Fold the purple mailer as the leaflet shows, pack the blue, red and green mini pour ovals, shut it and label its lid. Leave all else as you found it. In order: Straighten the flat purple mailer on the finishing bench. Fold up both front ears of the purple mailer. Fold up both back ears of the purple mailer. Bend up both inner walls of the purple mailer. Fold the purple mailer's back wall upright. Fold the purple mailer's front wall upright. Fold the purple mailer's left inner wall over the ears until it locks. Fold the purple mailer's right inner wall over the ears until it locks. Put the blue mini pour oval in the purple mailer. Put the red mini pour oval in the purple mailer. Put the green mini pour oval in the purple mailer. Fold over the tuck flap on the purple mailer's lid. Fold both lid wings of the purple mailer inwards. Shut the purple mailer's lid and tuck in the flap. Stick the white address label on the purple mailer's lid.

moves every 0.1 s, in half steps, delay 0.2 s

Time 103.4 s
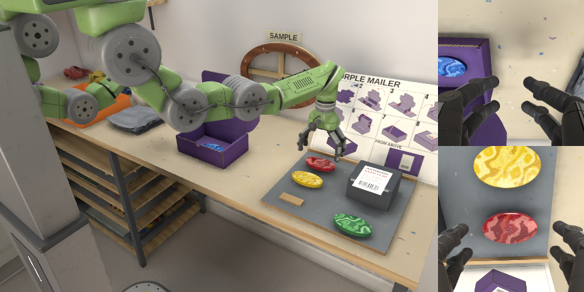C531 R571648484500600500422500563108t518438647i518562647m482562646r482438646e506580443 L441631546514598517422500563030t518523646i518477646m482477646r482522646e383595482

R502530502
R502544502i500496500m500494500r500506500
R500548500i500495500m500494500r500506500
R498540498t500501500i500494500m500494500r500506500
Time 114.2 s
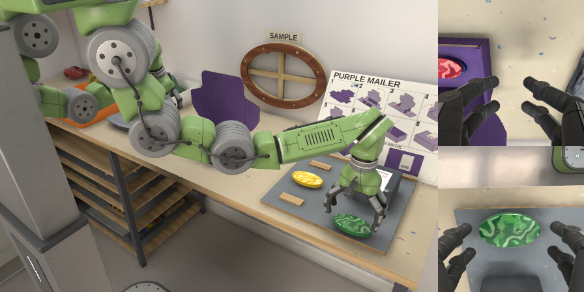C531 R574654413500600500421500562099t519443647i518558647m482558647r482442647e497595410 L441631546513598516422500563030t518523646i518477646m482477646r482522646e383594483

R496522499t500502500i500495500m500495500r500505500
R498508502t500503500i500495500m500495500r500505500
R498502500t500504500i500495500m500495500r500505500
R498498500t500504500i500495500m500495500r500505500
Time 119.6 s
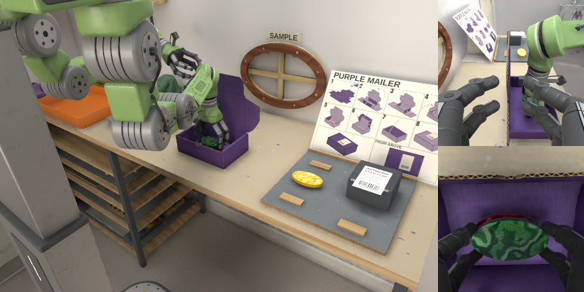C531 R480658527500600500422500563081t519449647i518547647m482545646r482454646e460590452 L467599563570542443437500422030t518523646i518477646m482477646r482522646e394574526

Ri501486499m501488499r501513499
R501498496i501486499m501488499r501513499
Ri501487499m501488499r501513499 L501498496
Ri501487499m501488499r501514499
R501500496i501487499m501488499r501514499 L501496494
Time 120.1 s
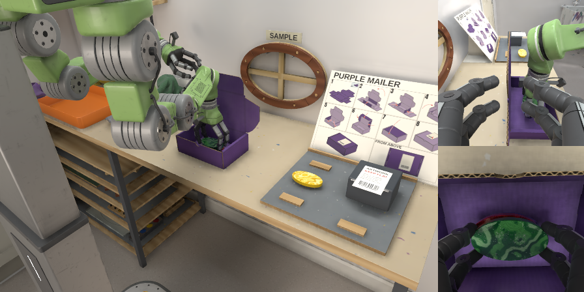C531 R480659527500600500422500562081t519449647i518547647m482545646r482454646e460591451 L466599563571542443437500422030t518523646i518477646m482477646r482522646e394574526

R501500494i501486499m501488499r501513499 L501496492
Ri501486500m501488500r501513500
Ri501487500m501488500r501513500e503520505
Ri501487499m501488499r501514499 L501498496
R500498498i501486499m501488499r501514499
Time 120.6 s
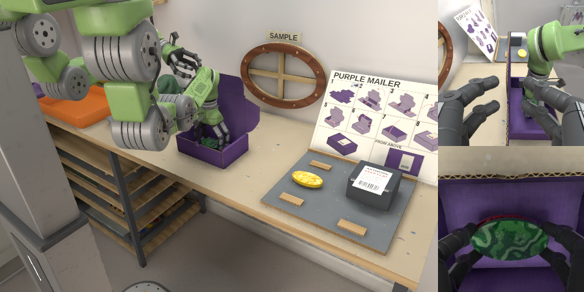C531 R480659526500600500422500562081t519449647i518547646m482545646r482454646e460591451 L467599562571542443437500422030t518523646i518477646m482477646r482522646e394574525

Rt499505500i501492500m501493500r501507500 L511504492500500502500t500495500i500505500m500505500r500496500
Rt500501500i500499500m500499500r500501500e501510504 L533516481497500504500e508500501
Rt500499500i500501500m500501500r500499500 L547524471495500503500t500495500m500505500r500496500
R501498496t500498500i500501500m500501500r500499500 L548524465t500495500i500505500m500505500r500496500
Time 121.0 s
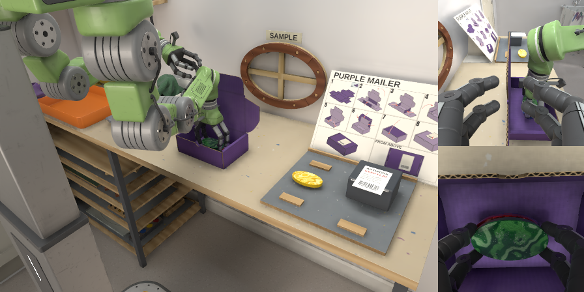C531 R480659526500600500422500562082t519449646i518547647m482545647r482453647e460592451 L467599562571542443437500422028t518522646i518478646m482478646r482522646e394574525

Rt500498500i500502500m500502500r500498500 L535516471t500495500m500505500r500496500
Rt500498500i500503500m500503500r500497500 L519510481t500495500i500505500m500505500r500496500
R499502496503500496500t500493500i500508500m500510500r500491500 L508504489t500495500i500505500m500505500r500496500
R497512493509500491500t500490500i500512500m500514500r500487500e497502495 Lt500495500i500505500m500505500r500496500e502514500
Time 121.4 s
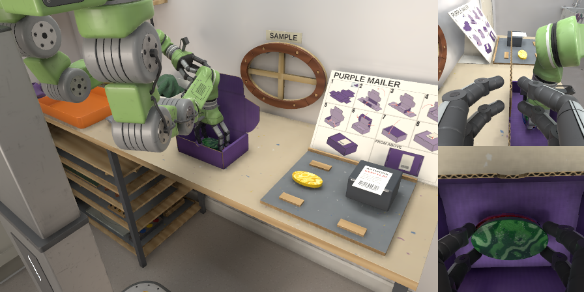C531 R480659526500600500422500562086t519447646i518549647m482548647r482451647e460594451 L476604556570542442437497422015t518515646i518484646m482485647r482517646e398576523

R495520491514500488500t500493500 Lt500495500i500505500m500505500r500496500
R493522491518500487500 Lt500495500i500505500m500505500r500496500
R493520491518500487500t499500500 Lt500495500i500505500m500505500r500496500
R495518491516500488500 Lt500501500i500502500m500500499r500496500
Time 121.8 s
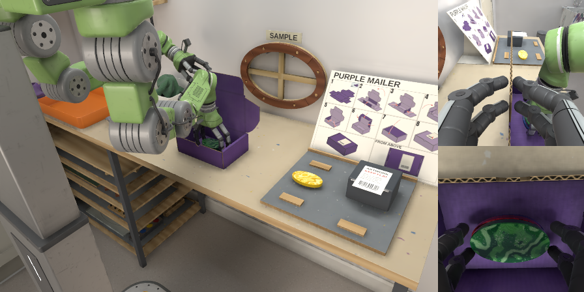C531 R480661526505600505422501562106t519438647i518560647m482560647r482440647e458595447 L477605555570542442437497422003t518509647i518489647m482490647r482512646e398578522

R497518493514500490500 Li500500499m500500499r500496500
R497516493512500490500 Li500500499r500495500
R497518493507500493500t500501500 Lt500488495i500515493m500515494r500488494
R499520494503500496500 Lt500479489i500529484m500529484r500475484
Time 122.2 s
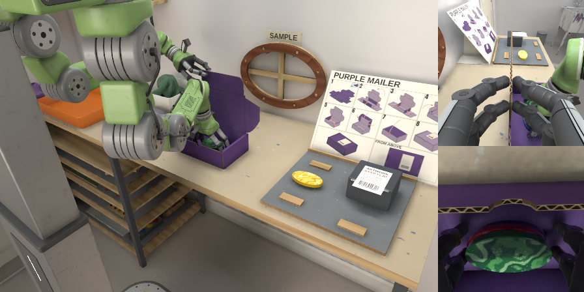C531 R479664525513598517422500562108t518437646i518562646m482562647r482438647e455600439 L477605555570542442437497422002t518509647i518491647m482491647r482508647e398578522

Lt500472483i500538474m500539473r500465474
Rt501502501 Lm500537474
hold
Ri500501501
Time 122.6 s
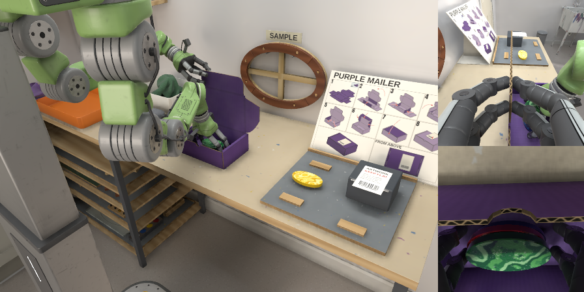C531 R479664525516596521422499563109t518437646i518562646m482562647r482438647e454601436 L477605555570542442437497422000t518506646i518493646m482493646r482506646e399578522

Rt500503501
L497500504
hold
hold
R499520496 L496498499509500493500
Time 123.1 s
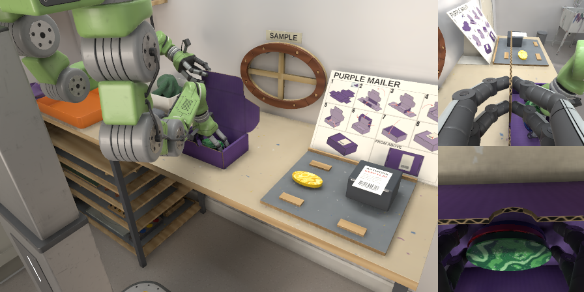C531 R479664525516597521422500562109t518437646i518562646m482562647r482438647e454601436 L477605555570542442437498422000t518505646i518493646m482493646r482506646e399578523

Rt501503502 L494500497520500485500
L491500493530500476500
L489500490537500471500
L486502488544500466500
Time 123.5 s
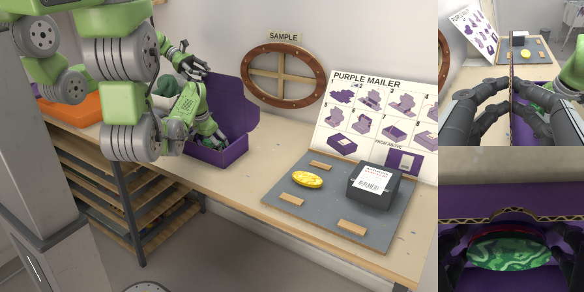C531 R479664525516597520422500562108t518438647i518562647m482562647r482438647e454601436 L477605555573542446438509422000t518505646i518493646m482494646r482506646e397581521

L486506486548500461500t500475484m500535475r500466476
Rt500503500 L484508485551500459500
Re497522491 L484512485553500459500
Re497522491 L484514485555500458500m500533477r500464476
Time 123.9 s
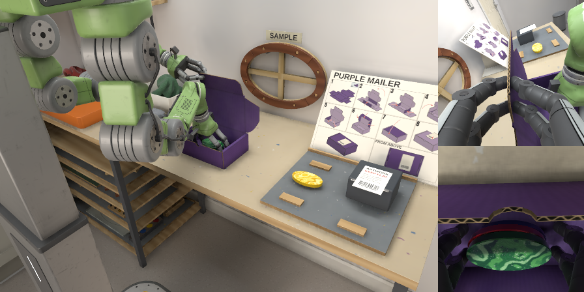C531 R479664525516597520422500562108t518438647i518562647m482562647r482438647e454601437 L475605552583537459445546430000t519504646i518492646m482496645r482508646e391591511

L486518486555502456500
L488520488558502454500
L489522490558500454500
Rt501503501i500500501 L491524493555500456500
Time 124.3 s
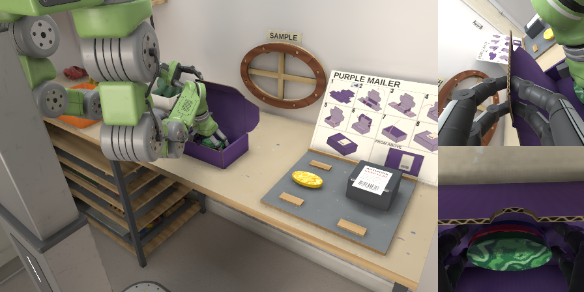C531 R479664525516597521422500562108t518438647i518562647m482562647r482438647e454603437 L472608549592524470464581454000t519504646i518492646m482496646r482508646e385601499

L493524495555500456500
L494526497557500456500
L496526499557500456500
L498526502555500458500i500538473r500463474
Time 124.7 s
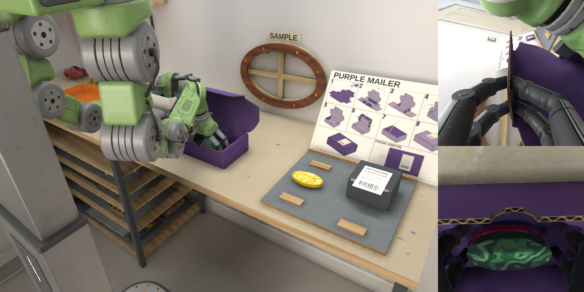C531 R479664525516597521422500562108t518438647i518562647m482562647r482438647e454603437 L471612547597505476493599490000t519504646i518492646m482496646r482508646e381608492

L499526504553500457500
L501522504548500461500r500464475
Ri500499500 L501518506539500468500
L499506504514500490500
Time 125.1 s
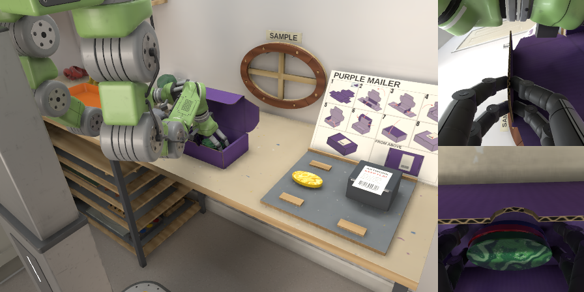C531 R479664525516596521422500562108t519438647i518562647m482562647r482438647e454603437 L471616547595485474522594527000t519504646i518492646m482495646r482508646e382612493

L496494499486500512500
R499514494 L494486497465500529500
R499506494 L494482497456500534500
R499494496t500503500 L496480497454498536500
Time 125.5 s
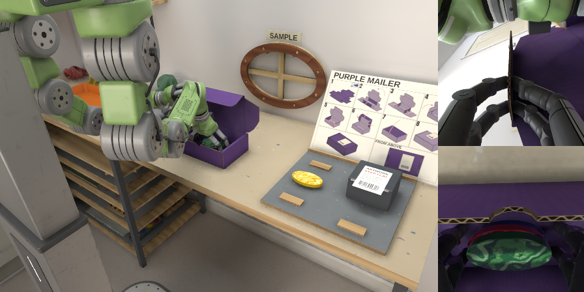C531 R479664525516597520422500562108t519438647i518562646m482562647r482438647e454602437 L471617547595483473525592531000t519504646i518492646m482495646r482507646e383613495

R497476495 L496482499456500536500
R498444498t500501500 L496482497458500534500
R498424498t500498500 L498484498463500529500
R498444498t500497500 L498490498477500519500
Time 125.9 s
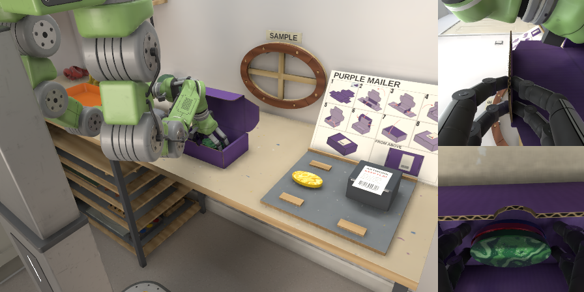C531 R479661525516597520422500562105t519441647i518562647m482562647r482438647e454602436 L471613548597500476501600500000t519504646i518492646m482495646r482507646e380611491

hold
hold
L500502498
hold
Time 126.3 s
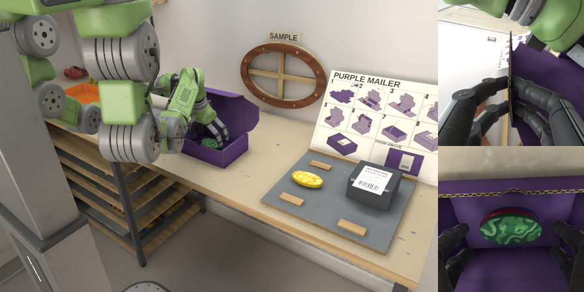C531 R479652524516597520422500562107t519438647i518562647m482562647r482438647e454599436 L471612547597507476489599487000t519504646i518492646m482495646r482507646e381609491

hold
hold
R500500500
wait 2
Li500539472m500534475r500465476
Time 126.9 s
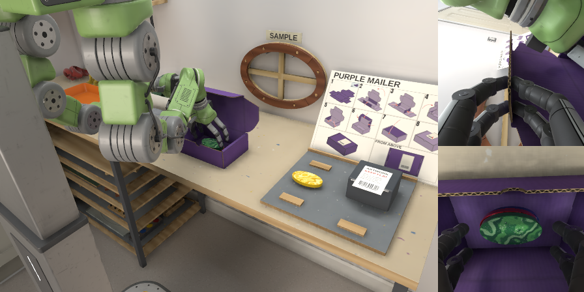C531 R479652525516597520422500563107t519438647i518562647m482562647r482438647e454599436 L471612547597507476490599487000t519504646i518492646m482495646r482507645e381609491

hold
R499488496t500506500i500495500m500495500r500506500 L500498498493500505500t500487493i500522489m500519490r500481490
R497466493502500498500t500511500i500490500m500489500r500511500 L502494500484500514500t500499500i500501500m500501500r500499500
R497450491t500511500i500489500m500488500r500512500e499494492 L502490500477500519500t500501500i500499500m500499500r500501500
R500446490504496499500t500507500i500489500m500488500r500512500e499496494 L502488498475500520500t500501500i500499500r500502500
R506448485504492499500t500504500i500489500m500488500r500512500 L502490498477500521500t500501499i500499499m500499499r500502499
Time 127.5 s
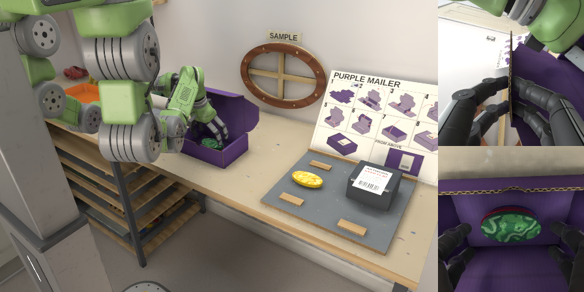C531 R479648524517596521422500563092t519446647i518555647m482555647r482446647e454598435 L471611548596511475484597479000t519506647i518491647m482493647r482508646e381608492

R515452478502488500500t500504500i500489500m500488500r500512500 L502492500481500517500t500502499i500498499m500499499r500502499
R525460471502484500500t500506500i500488500m500488500r500512500 L502494498486500512500t500510500i500491500m500491500r500508501
R531464470504480501500t500508500i500488500m500488500r500512500 L502496498491500507500t500515500i500486500m500484499r500514501
R533470467504476501500t500508500i500488500m500488500r500512500 L502496498495500503500i500490500m500486500r500511501
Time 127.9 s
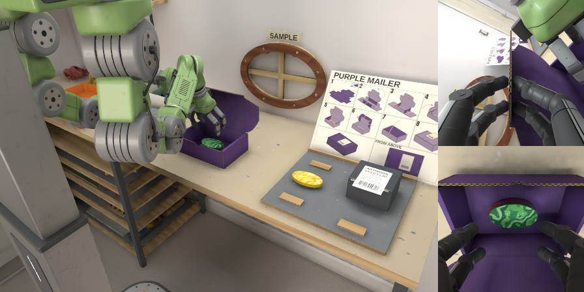C531 R480639522516596524419499559075t519452647i518543647m482542647r482458647e454597433 L471610548595519473473590466003t519508646i518489646m482491646r482510645e382606494

R535474467504476503500t500509500i500488500m500488500r500512500 L500496500498500502500t500506500m500493500
R538478465504474503500t500512500i500495500m500495500r500505500 L496496499498500502500
R542480464504474503500t500512500i500494500m500495500r500505500 L488494502
R542482464502474502500t500503499i500497499 L475492504
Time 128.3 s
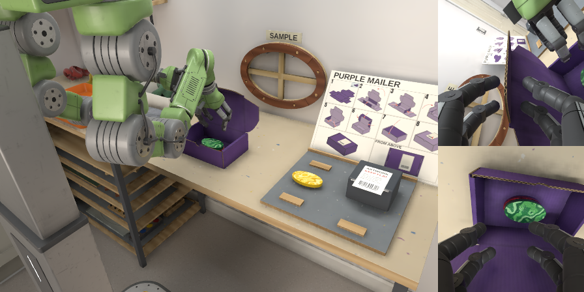C531 R486632516511595529411497545051t519462647i518529647m482528647r482472647e456597428 L471610548594521472469587462029t519522646i518478646m482477646r482522647e383605495

R542484464502474502500t500507497i500485496m500486496r500514496 L460490510
R542482466504472501500t500503500i500498500m500499500r500501500 L445488518506506499500
R542484466504472501500t500503501 L433484526514514498500
R543486468504470503500t500500501i500504501m500504501r500495501 L443488530527524496500
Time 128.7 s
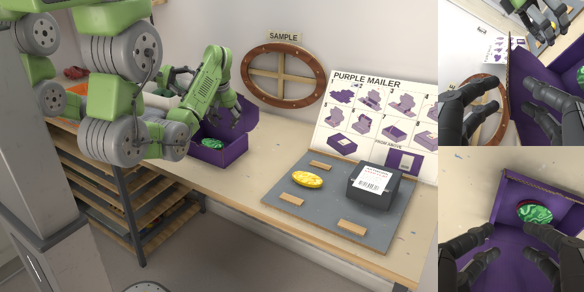C531 R495628509503595532404494527033t519472646i518521646m482521646r482480646e458597425 L467608550594521472469587461029t519523646i518477646m482477646r482522647e381604495

R545486472504470503500t500502500i500503500m500503500r500497500 L466496527542534492500
R544484476506470503500 L489504523550540489500
R541486480506470501500 L497506522554542488500
R539486484508468501500 L499506518555542486500
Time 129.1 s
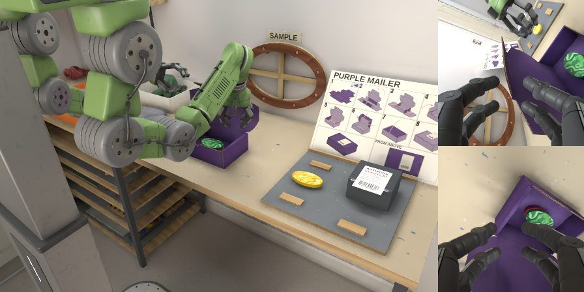C531 R504625502495593535400492506030t519475647i518522646m482522646r482478646e462595425 L456607555589524462468593482029t519523646i518477646m482477646r482523647e381601505

R536486487508468501500 L500504516555542486500
R535484493508470501500 L502506514554540488500
R533486499508470501500 L504506515554540488500
R530486504510470501500 L504506515554540488500
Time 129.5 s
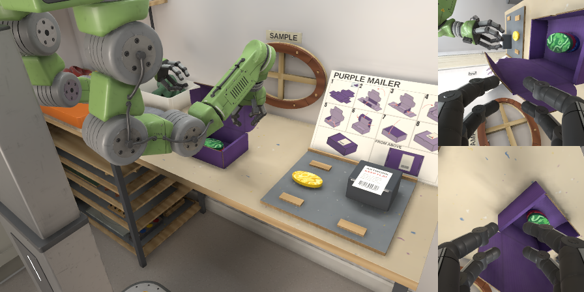C531 R513622499484591538402491480030t519477646i518523646m482523646r482477646e470592427 L455609560577535446481593533029t519523646i518477646m482477646r482523647e386593520

R529488510510470501500 L504506517555540486500
R526488514512470502500e526492516 L504506515554540488500e522466526
R524488518512470502500e544484527 L502506514554540488500
R523488522512470502500 L502504512555540486500
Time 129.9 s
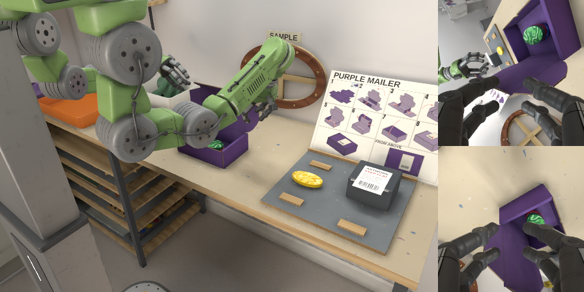C531 R518620501475589539408492461030t519477646i518523646m482523646r482477646e476589430 L456611563566547442501577564029t519523646i518477646m482477646r482523647e390588526

R523488524512470502500 L502506512555540486500
R520486525512470502500 L502504512554540488500
R520488525512470502500 L502506512554540488500
R520488527512472502500 L502506510553540486500
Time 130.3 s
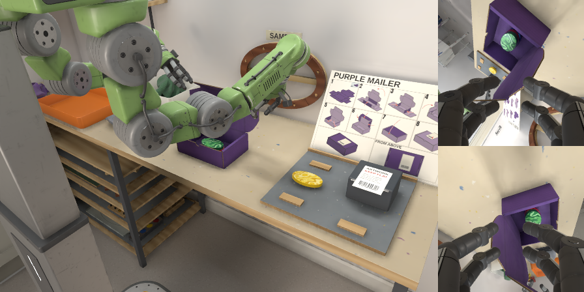C531 R523618506465585540419494442030t519477646i518523646m482523646r482477646e485586436 L456613566556563446529546584029t519523646i518477646m482477646r482523647e394585529

R520488527514472502500 L502506510553542486500
R515490520510478500500 L501504508542532490500
R507494509506488499500 L499502504523516495500
hold
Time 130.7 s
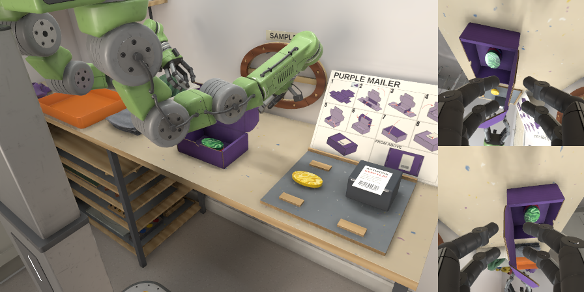C531 R527616512455581538434498425030t519477646i518523646m482523646r482477646e494580442 L457615570548577458557509582029t519523646i518477646m482477646r482523647e397587528

hold
hold
hold
hold
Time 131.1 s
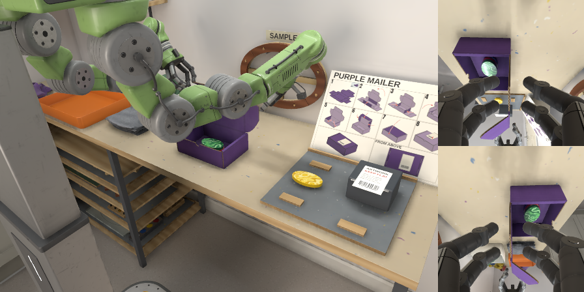C531 R528615513453580538438500422030t519477646i518523646m482523646r482477646e496579443 L457615571547580463562500578029t519523646i518477646m482477646r482523647e397589527

L497498495
hold
hold
hold
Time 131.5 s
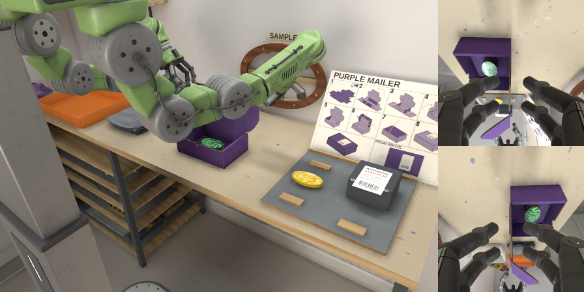C531 R528615513453580538438500422030t519477646i518523646m482523646r482477646e496579443 L457615570547580462562500578029t519523646i518477646m482477646r482523647e397589527

R484520510t500505500i500496500m500496500r500504500 L510518487t500496500i500504500m500504500r500495500e505506495
R472544522 L525542480
R464560527t500505500m500496500 L534560473500502500500t500496500i500504500m500504500r500495500
R464560527500502500500t500505500i500496500m500496500r500504500 L534558473t500496500i500504500m500504500r500495500
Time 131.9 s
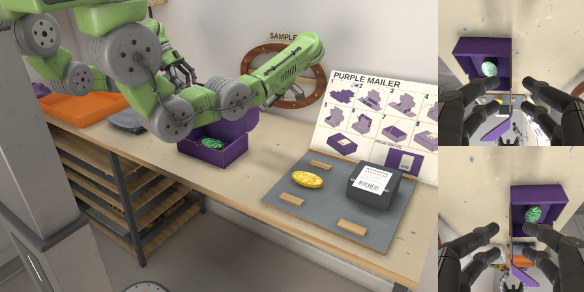C531 R526618515453580538438500422026t519479646i518522646m482522646r482479646e496580444 L458618569547580462562500578026t519520646i518479646m482478646r482520647e397589526

R469546520t500505500i500496500m500496500 L526546476t500496500i500504500m500504500r500495500
R480526511t500505500i500496500m500496500r500504500 L515526484t500496500i500504500m500504500r500495500
R489512504500500500500t500505500i500496500m500496500r500504500 L506512489t500496500i500504500m500504500r500495500
R494506501t500505500i500496500m500496500r500504500 L501504492t500496500i500504500m500504500r500495500
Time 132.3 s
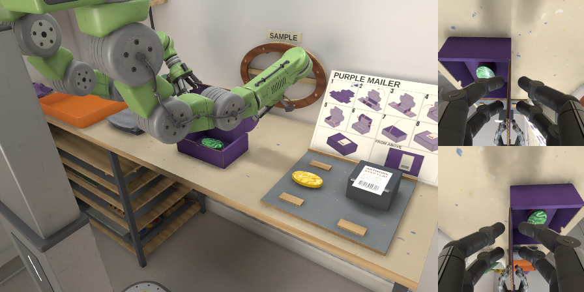C531 R520629520453580538437500422015t519486646i518517646m482517646r482483646e492587445 L465629564546580462563500577016t519515646i518484646m482483646r482514647e400596522

Rt500505500i500496500m500496500r500504500 Lt500496500i500504500m500504500r500495500
Rt500505500i500496500m500496500r500504500 Lt500496500i500504500m500504500r500495500
Rt500499500i500496500m500496500r500504500 Lt500496500i500504500m500504500r500495500
Ri500496500m500496500r500504500 Lt500496500i500504500m500504500
